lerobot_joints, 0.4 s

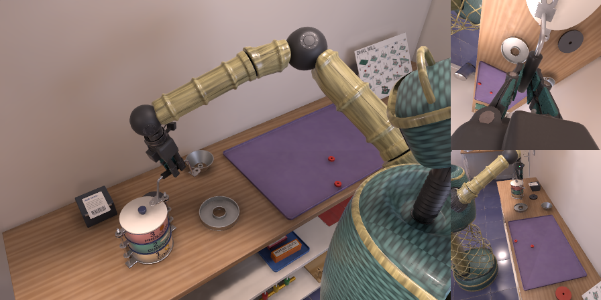R joints 123 -1 62 83 -59 -87 -26, 714 168 306, 2 -30 -95, 99 11 -2, 19. Torso joints 729. Base. Camera -46 583 1087, 59 -49 -65, -65 -76 -3
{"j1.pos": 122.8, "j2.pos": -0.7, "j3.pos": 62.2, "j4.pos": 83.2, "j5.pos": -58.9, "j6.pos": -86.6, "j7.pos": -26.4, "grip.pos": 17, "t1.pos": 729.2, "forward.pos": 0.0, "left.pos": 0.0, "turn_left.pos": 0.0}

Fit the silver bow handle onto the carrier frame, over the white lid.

{"j1.pos": 119.6, "j2.pos": -10.8, "j3.pos": 65.3, "j4.pos": 66.6, "j5.pos": -58.9, "j6.pos": -92.2, "j7.pos": -30.5, "grip.pos": 0, "t1.pos": 728.8, "forward.pos": -0.1, "left.pos": 0.0, "turn_left.pos": 0.0}
